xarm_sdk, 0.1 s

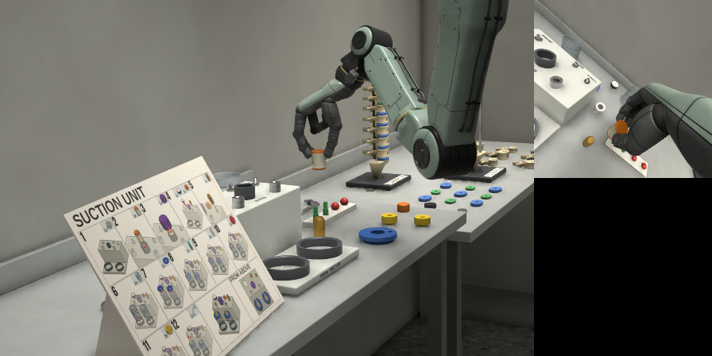R 470 -293 195, -1 0 -100, 100 -8 -1, 23, tips 20 35 148, 30 78 150, 8 76 150, -14 51 68. Base. Camera -128 1564 568, 35 -91 -22, -93 -35 -4
arm.set_servo_cartesian([469.7, -293.4, 194.9, -179.6, 0.3, 85.2])
arm.set_gripper_position(173)
arm.move_thumb(20.0, 34.5, 148.4)
arm.move_index(30.3, 77.7, 149.7)
arm.move_middle(8.0, 76.4, 149.8)
arm.move_ring(-13.6, 51.3, 68.0)
base.move(0.0, 0.0, 0.0)

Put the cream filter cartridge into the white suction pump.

arm.set_servo_cartesian([488.0, -242.1, 205.9, -179.7, -0.1, 85.0])
arm.set_gripper_position(65)
arm.move_thumb(19.8, 41.4, 147.5)
arm.move_index(30.2, 75.2, 148.9)
arm.move_middle(7.9, 72.8, 148.6)
arm.move_ring(-13.5, 51.2, 68.0)
